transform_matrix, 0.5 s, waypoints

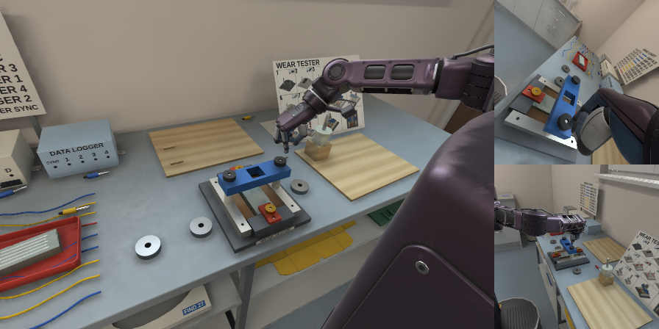R 499 -190 163, 0 0 -100, 20 98 0, 0, tips 18 37 67, 14 40 105, 5 37 63, -9 34 56, -19 33 51. Base. Camera 82 154 514, 69 -39 -61, -44 -90 7
matrix: -0.980 0.200 0.003 0.499 0.200 0.980 0.002 -0.190 -0.002 0.002 -1.000 0.163; gripper: 0.000; thumb: 0.018 0.037 0.067; index: 0.014 0.040 0.105; middle: 0.005 0.037 0.063; ring: -0.009 0.034 0.056; little: -0.019 0.033 0.051
base: 0.000 0.000 0.000

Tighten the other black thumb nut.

matrix: -1.000 0.006 0.001 0.501 0.006 1.000 0.005 -0.177 -0.001 0.005 -1.000 0.162; thumb: 0.018 0.038 0.069; index: 0.014 0.041 0.105; little: -0.018 0.033 0.051
base: 0.000 0.000 -0.001
